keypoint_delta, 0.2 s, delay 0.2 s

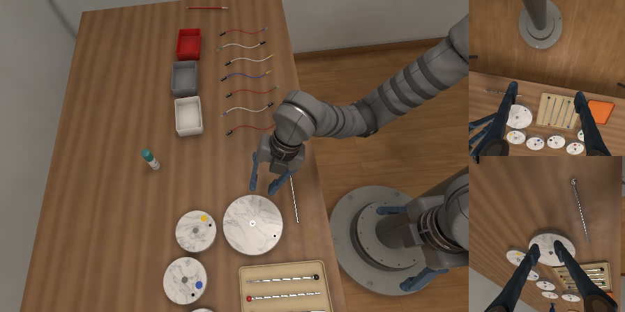R 22 721 253, -27 94 -23, 95 22 -21, 32. L 268 603 84, 0 100 0, 10 0 -99, 124. Camera 814, -6 90 42, 100 7 0

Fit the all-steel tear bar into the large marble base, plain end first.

R541522489558525532554506557
